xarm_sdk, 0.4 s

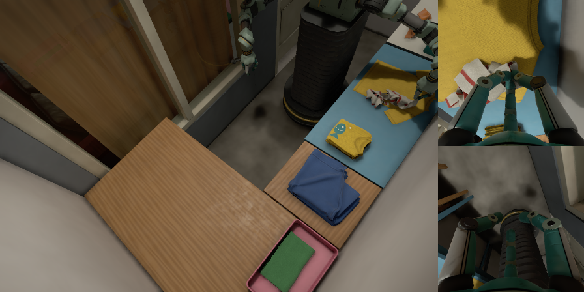R 592 -215 906, 0 0 -100, -87 -49 0, 33, tips 0 -24 147, 21 12 147, -21 12 147. L 197 648 859, 0 0 -100, -23 97 0, 0, tips 0 7 148, 5 -4 147, -6 -5 148. Base. Camera 1463 595 2204, -24 -41 -88, -66 73 -16
right.set_servo_cartesian([592.5, -215.5, 906.1, -179.9, 0.1, -60.7])
right.set_gripper_position(195)
right.move_thumb(0.0, -24.2, 146.7)
right.move_index(21.2, 12.4, 146.7)
right.move_middle(-21.1, 11.8, 146.8)
left.set_servo_cartesian([196.5, 647.9, 858.9, 179.8, 0.0, -166.5])
left.set_gripper_position(0)
left.move_thumb(0.0, 7.3, 148.2)
left.move_index(4.9, -4.2, 147.1)
left.move_middle(-5.7, -4.7, 147.9)
base.move(0.0, 0.0, 0.0)

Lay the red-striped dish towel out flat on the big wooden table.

right.set_servo_cartesian([592.4, -215.6, 906.1, -179.9, 0.2, -60.7])
right.set_gripper_position(193)
right.move_thumb(0.0, -24.9, 146.8)
right.move_index(21.3, 12.4, 146.6)
right.move_middle(-20.9, 11.7, 146.8)
left.set_servo_cartesian([197.9, 647.7, 849.8, 180.2, 0.3, -166.5])
left.set_gripper_position(125)
left.move_thumb(0.0, -6.7, 137.7)
left.move_index(-11.1, 6.9, 133.1)
left.move_middle(10.8, 6.3, 132.9)
base.move(-0.1, 0.0, 0.0)
